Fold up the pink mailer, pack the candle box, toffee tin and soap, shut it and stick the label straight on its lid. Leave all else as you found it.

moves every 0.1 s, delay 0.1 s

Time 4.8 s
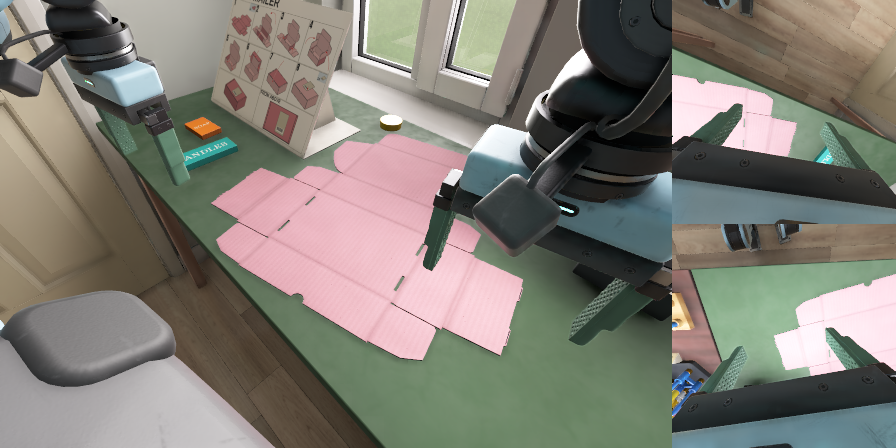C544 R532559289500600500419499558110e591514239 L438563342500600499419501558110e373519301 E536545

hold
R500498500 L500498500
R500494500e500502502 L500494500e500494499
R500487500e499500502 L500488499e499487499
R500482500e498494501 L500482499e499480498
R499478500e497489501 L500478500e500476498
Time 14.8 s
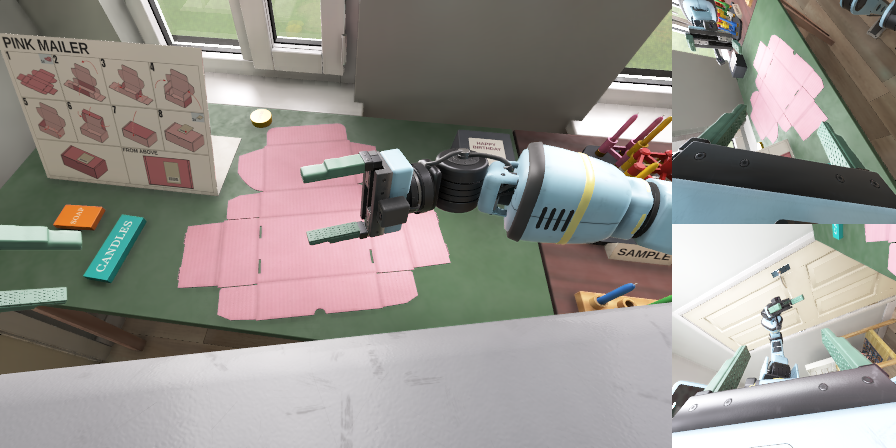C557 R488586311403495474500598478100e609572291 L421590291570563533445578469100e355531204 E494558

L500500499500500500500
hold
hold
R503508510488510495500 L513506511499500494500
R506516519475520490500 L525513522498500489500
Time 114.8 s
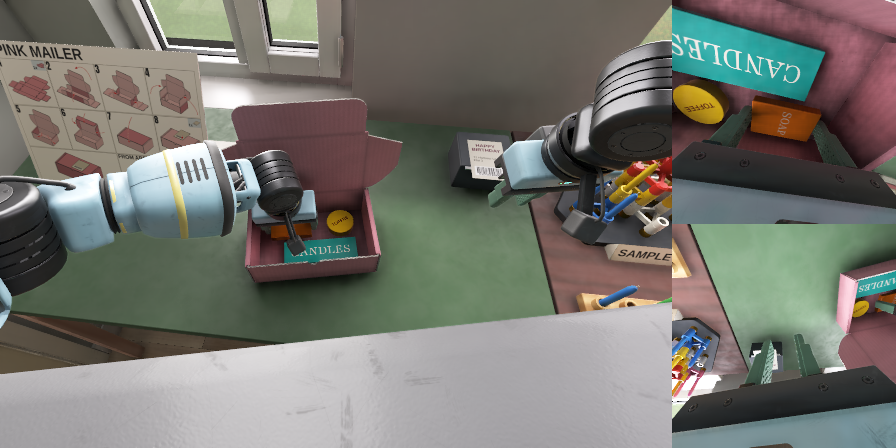C557 R561595322498596527400500492030e632548275 L476648341498597522401500490085e414570291 E494558

hold
hold
hold
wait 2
R498500502501496501510 L500490500
R496500505501492502500 L500478499
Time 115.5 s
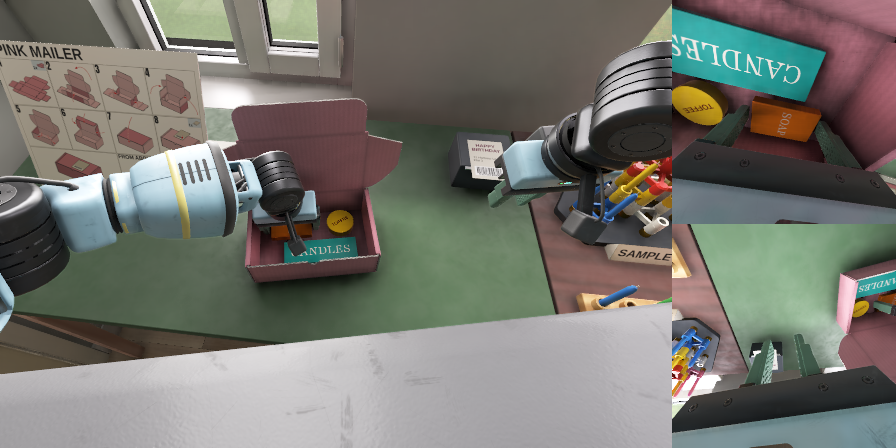C557 R561596322498596527400500492030e632548275 L476649341497597522400500490093e414570291 E494558

R493500509502486503500 L500462498e490479504
R490500512503481504500 L501451494500502500460e488473505
R488500515503477505500 L501446491499506500460e487471503
R487500515503476505500 L501449488497511501460e488472502
R487499515504476505500 L501454489496519502463e490473502
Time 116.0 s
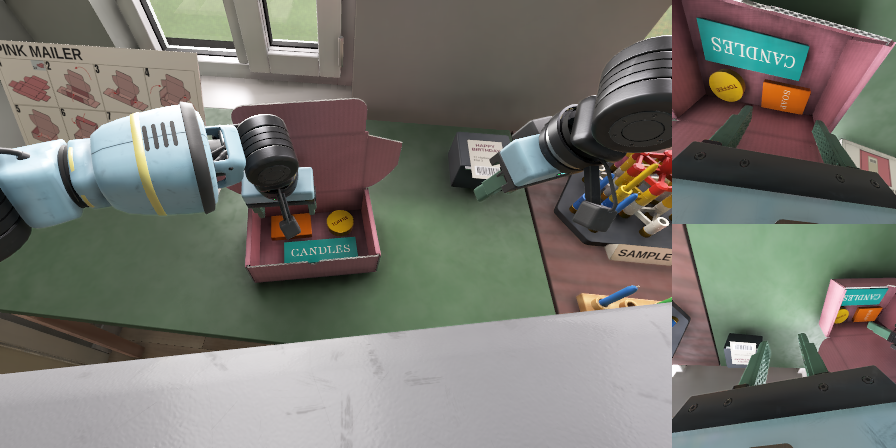C557 R556596328484595528407495463040e633548274 L476628339498597522400500494077e409559293 E494558

R488500514504475505500 L500461488495526503500
R488499514503475505500 L500464490495529503500
R488500513503476505500 L500465491494531503500
R488500514504476505500 L499466491494531503500
R488500514504475506500 L499466490494531504500
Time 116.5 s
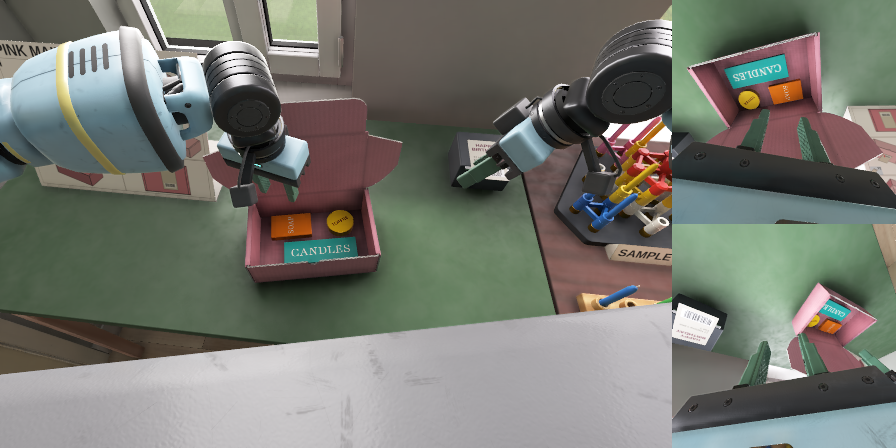C557 R550595335463591521434491426040e631550276 L476606333502599514409497540040e404546293 E494558

R488500513504475505500 L499466490495531504500e501478501
R488500512504476505500 L499466491495531503500
R489499513504476505500 L498464497495532503500
R489500514503476505500e484504517 L499464505496532503500
R488502517503478506500 L500465519497530502500
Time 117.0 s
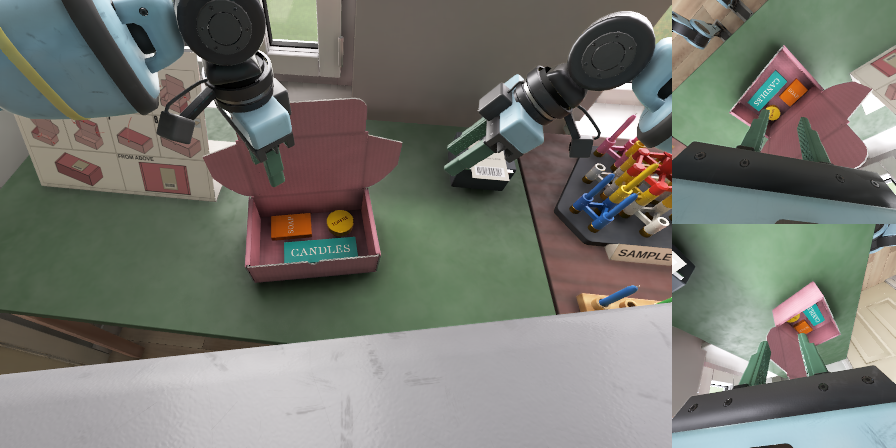C557 R543595342448585507475492404040e626554283 L475587329501600503447498585040e405536294 E494558

R487505521504481507500 L500468531498528501500
R486510527503486508500 L501477541498522500500
R485512531502490508500 L502486544499514500500
R487511527502494507500 L503495537499507500500
R491507518501497505500 L502500526
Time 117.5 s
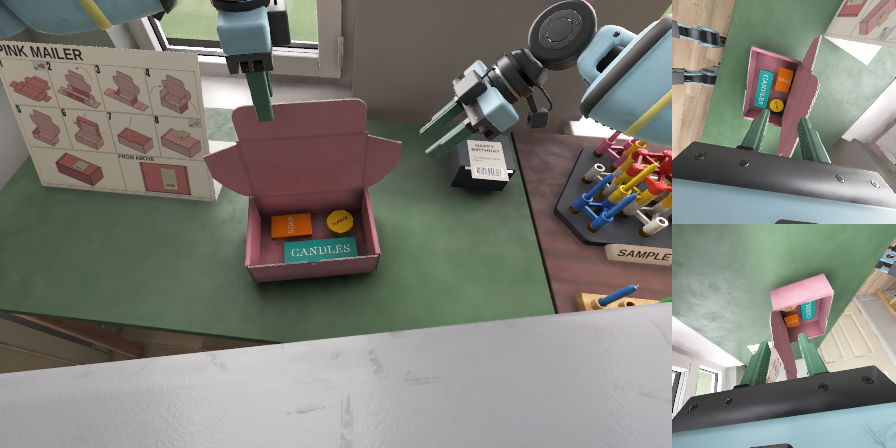C557 R536599355437577492507496400040e613560294 L475572346500600498488502599040e417530297 E494558

R496503509 L501501514
hold
L500500500500500500500
hold
hold
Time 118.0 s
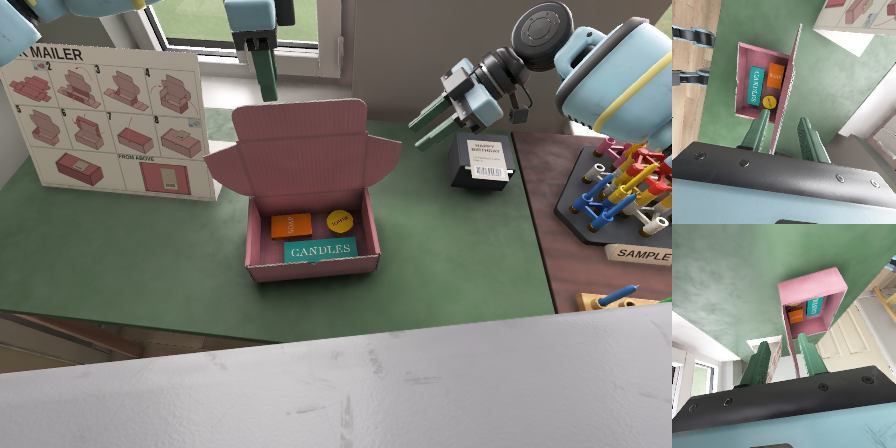C557 R533601360433574491510497401040e608562297 L476572353501600497490503599040e424529299 E494558

L500508500
L499516500
L498526499e494510500
L498532499501501500500
L499529499
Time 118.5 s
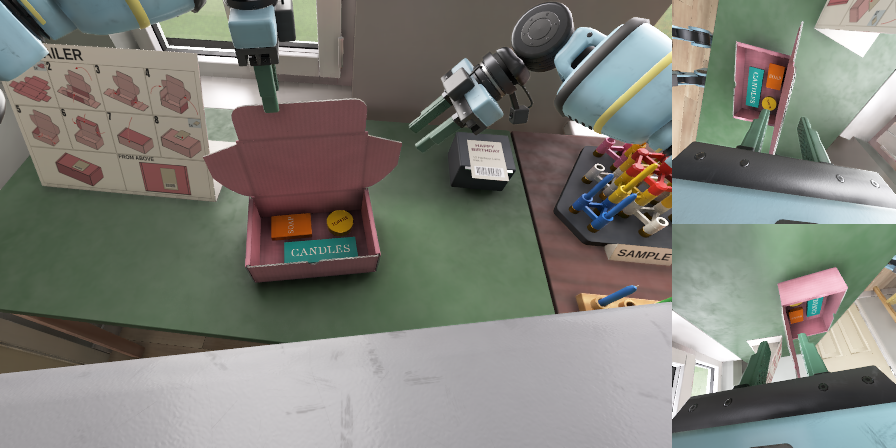C557 R533601360434574491510497401040e608562297 L476579353501600497490503599040e422532299 E494558

L499521499501500500460
R500500500 L499509500
hold
hold
hold
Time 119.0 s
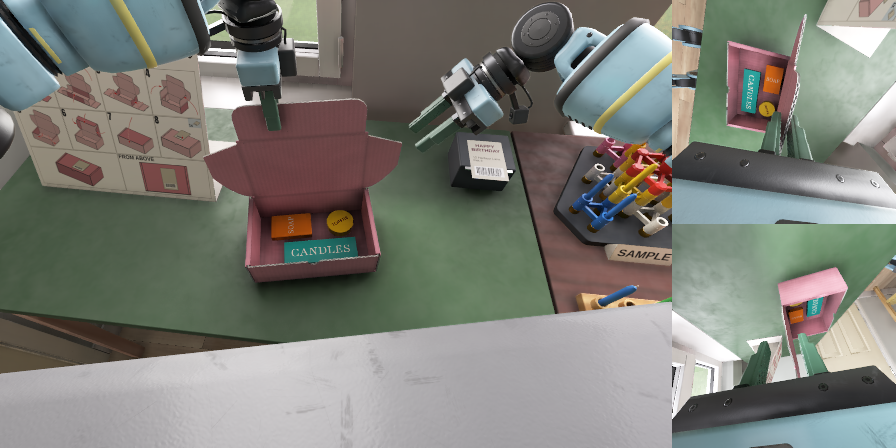C557 R533601360434574491510497401040e608562297 L475588352500600498491502600003e420537299 E494558

hold
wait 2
L501501500501500501500
L501503498508500501500
L500506496516500502500
L499507495523500503500
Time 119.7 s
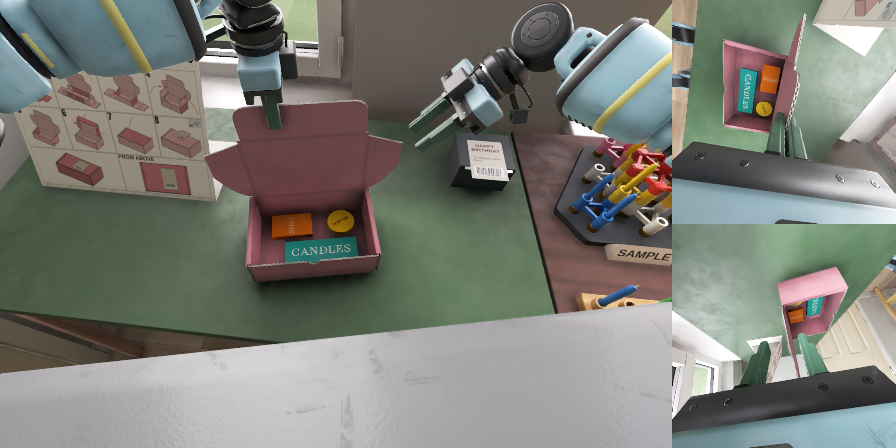C557 R533601360434574491510497401040e608562297 L475588352500600507491493599002e418537298 E494558

L499508494529500504500e472496491
L499509493534500504500e474497491
L500510493536500505500e484497494
L500512493537500505500e493504498
L500512494536500504500e502514501
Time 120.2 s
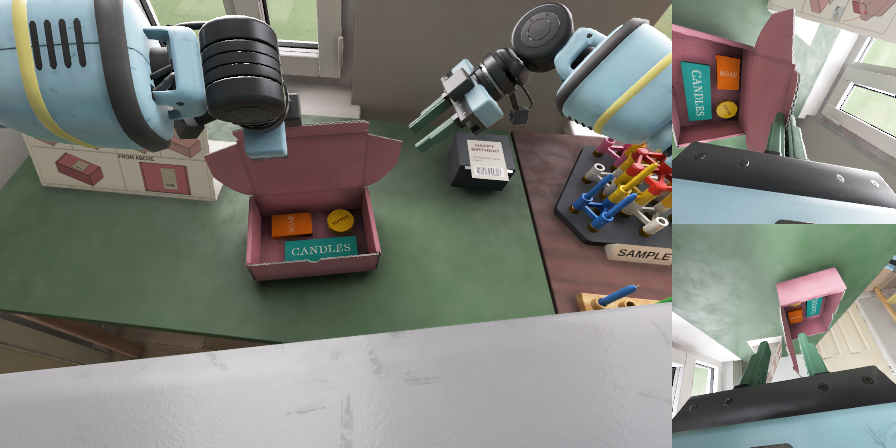C557 R533601360434574491510497401040e608562297 L476590348494578562493438578002e405535294 E494558

L500513495535500504500e509522504
L500513497535500504500e515527506
L500513498535500504500e521532506
L500513498534500504500e522537504
L500512499532500503500e517546498
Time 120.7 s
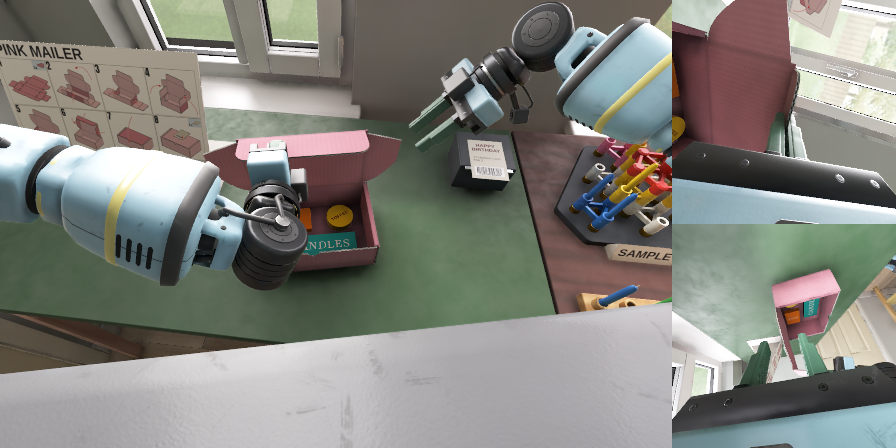C557 R533601360434574491510497401040e608562297 L476594345491518598498402518002e411546296 E494558

L500510499524500502500e509542494
L499506500511499501500e502525494
L499501501491499499500e487506495
L498496502471499498500
L498494502461499497500
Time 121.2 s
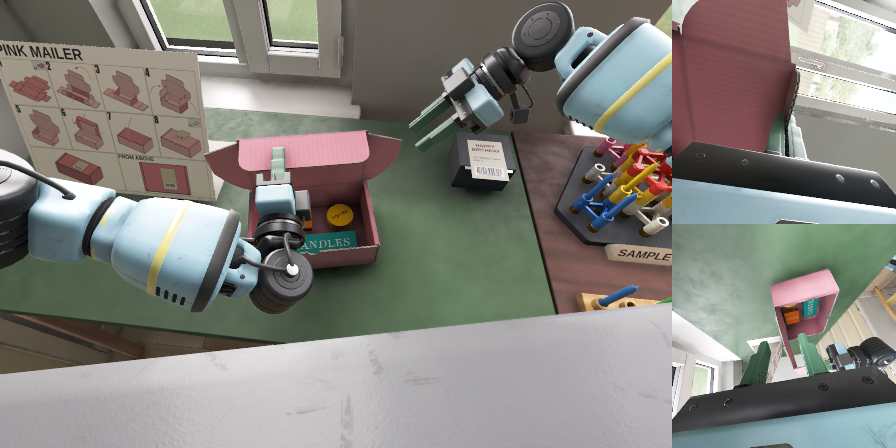C557 R533601359434574491510497401040e608561297 L476595345491501600500400501002e413561294 E494558

L498495502461499496500e478485494
L498496503464500497500e483500493
L498498504467500497500e490500496
L498500502477501498528
L498503501488500499500
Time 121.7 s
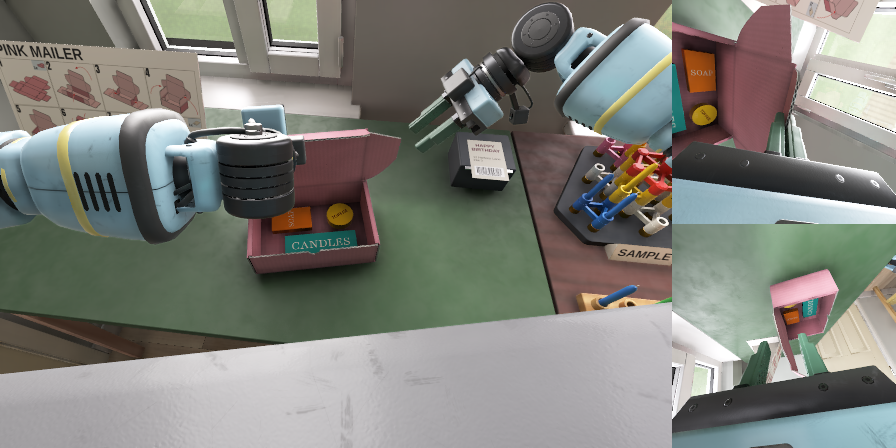C557 R533601360434574491510497401040e608562297 L476591347493561579494421561002e404555292 E494558

hold
hold
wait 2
L500500500
hold
L501496496499500500500
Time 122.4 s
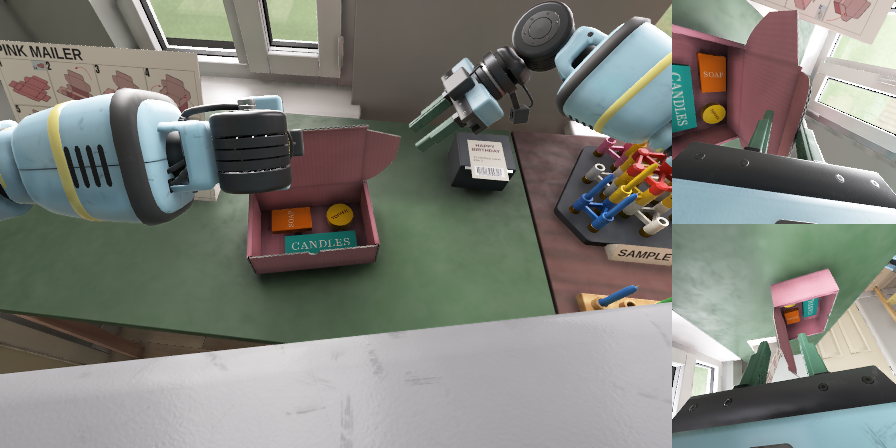C557 R533601359434574491510497401040e608562296 L476592347493566575494425565030e403554292 E494558

L501489490498501500500
L498481484496501498510
L491475478492501495500
L477479478487502490500
L461488484484503484500
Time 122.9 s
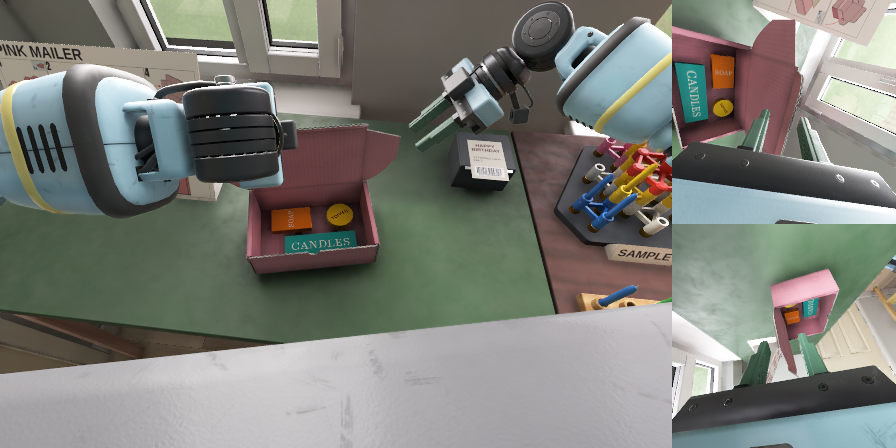C557 R533601359433574491510497401040e608562296 L474584340496571570492429570040e400550291 E494558

L449499490481504479500
L443506495479506476500
L447513502479507475500
L457521511480508476500
L469528519481509478500
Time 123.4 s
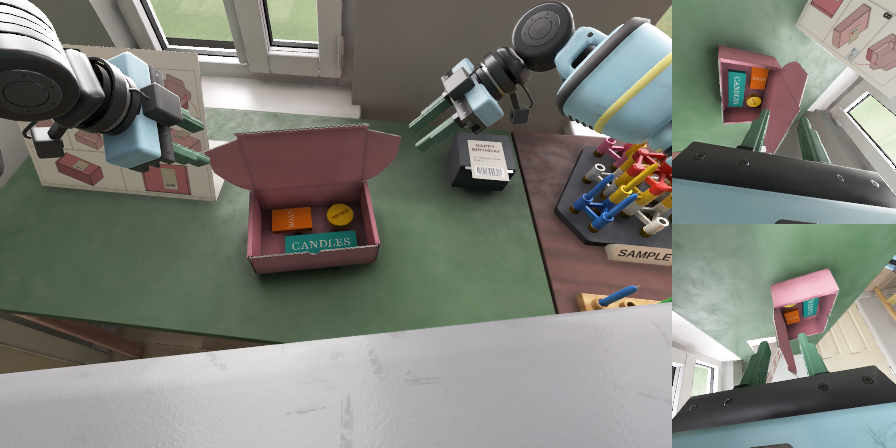C557 R533601360434574491510497401040e608562297 L449584336531586541479464591040e372553267 E494558

L480532523484510481500
L486532523486510484500
L490526518489507488500
L493519513493505491500
L496510507497503495500e509502509
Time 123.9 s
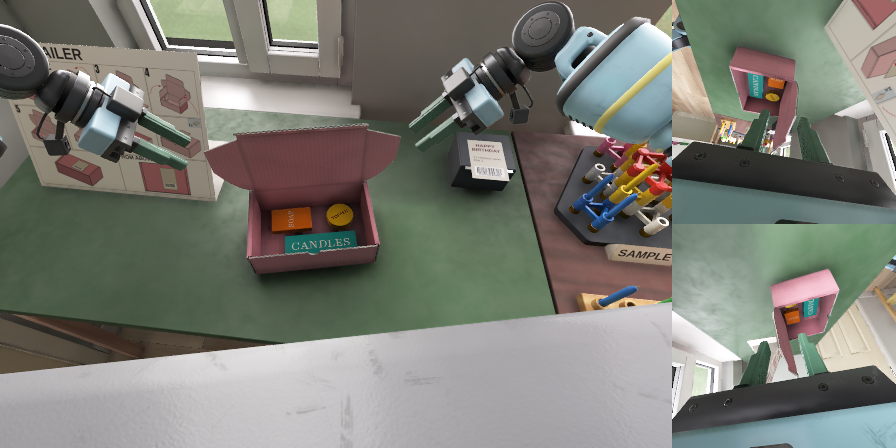C557 R533601359434574491510497401040e608562296 L438599346563577509488499599040e376562269 E494558

L499504502499501499500e502498504
hold
hold
R499499507502500500500 L500499508501499500500
R497501512504499500500 L502501513502499500500
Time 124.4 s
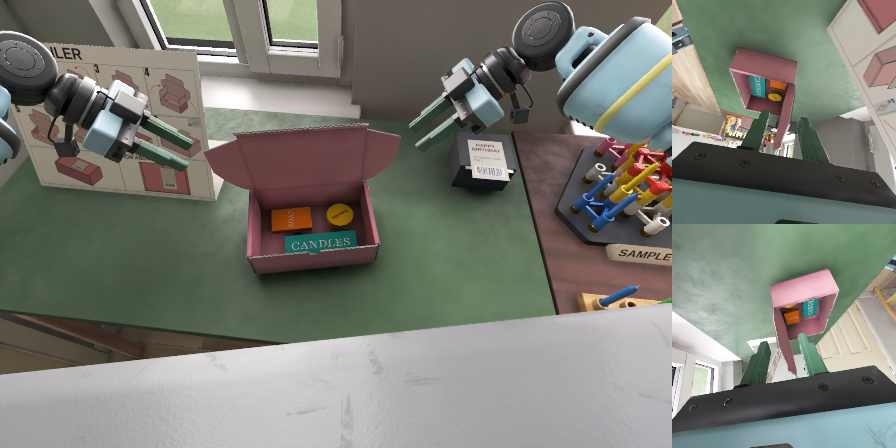C557 R533601359434574491510497401040e608562296 L437601348567574505491502600040e378562271 E494558

R493505509 L506506510502499500500
R490511503e493502503 L510511504
R484518499e491506503 L516518502
R480522498e489509503 L521523502
R481522498 L519522502
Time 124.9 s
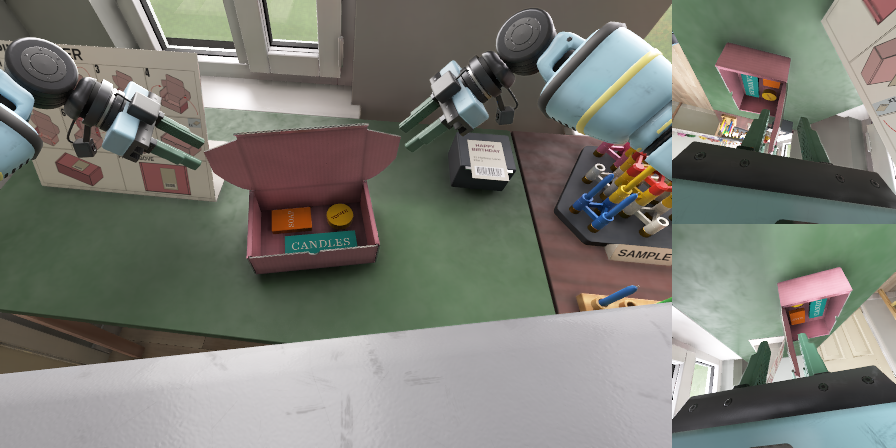C557 R529605363434574493511500401040e603563299 L441606352567574507490500599040e382565275 E494558

R487514499 L513514502
R494507499 L506507501
L502502500
R500500500
R500500500500500500460 L500500500500500500460
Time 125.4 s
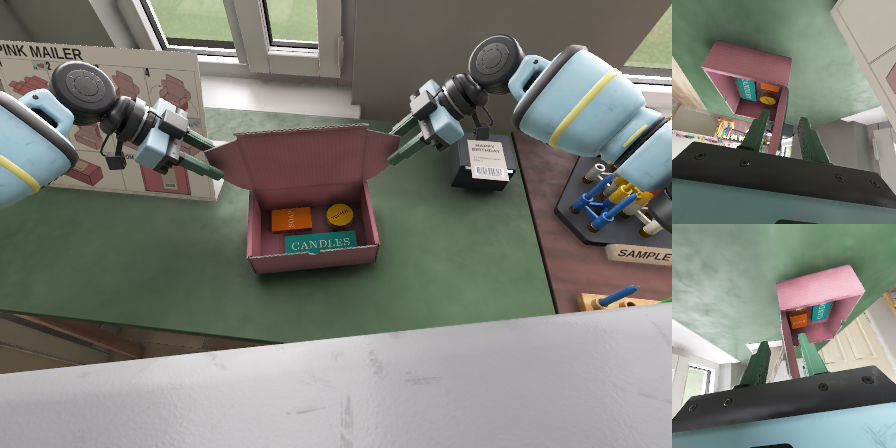C557 R523612362434574493511500401040e600566300 L447613353567574507490500599040e386568276 E494558

L500500500
hold
hold
hold
hold
